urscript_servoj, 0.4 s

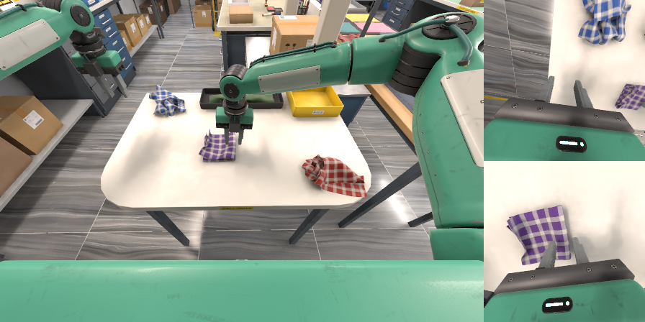R joints 105 13 -111 93 106 -69 73, 567 30 43, -1 7 -100, 2 -100 -7, 34. L joints 102 52 -93 77 95 -98 25, 672 414 160, 0 0 -100, 0 -100 0, 41. Torso joints 525. Base. Head 0 52. Camera 131 2 489, 61 0 -79, 0 -100 0
servoj([1.8311, 0.2291, -1.9324, 1.6211, 1.8439, -1.2017, 1.2797]) # right
rq_move(177) # right
servoj([1.7795, 0.9065, -1.6206, 1.3487, 1.6657, -1.7038, 0.4432]) # left
rq_move(160) # left
set_torso([0.525])
set_base([0.000, 0.000, 0.0000])
set_head([-0.0005, 0.9082])

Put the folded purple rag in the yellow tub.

servoj([1.8023, 0.2255, -1.9456, 1.6168, 1.8157, -1.1801, 1.2849]) # right
set_base([0.000, 0.000, 0.0001])
